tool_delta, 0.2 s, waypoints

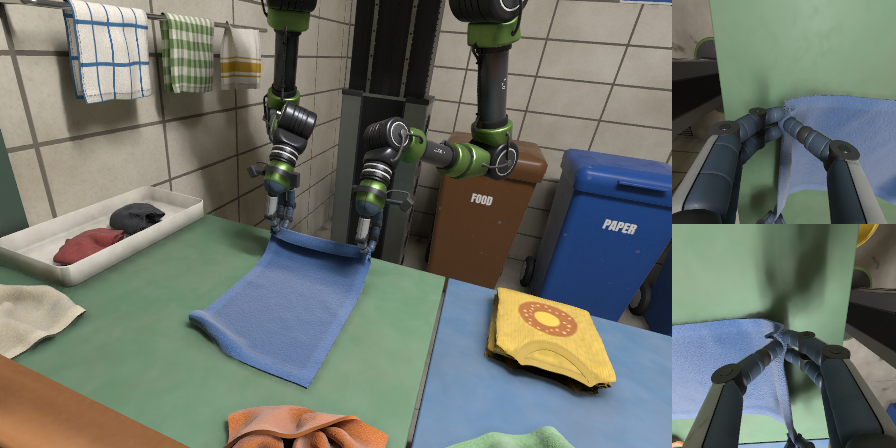R -101 388 797, 0 100 1, 36 -1 93, 0, tips 0 -9 146, 12 7 148, -12 7 148. L 96 389 721, 1 100 1, -36 1 -93, 0, tips 0 8 143, 12 -8 145, -12 -9 145. Base. Camera 1273, 4 43 90, 100 -8 0

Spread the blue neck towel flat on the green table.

R500529535495500500500t500514494i500487494m500489495 L501471534505500500500t500495498i500505498m500505499 B500500500
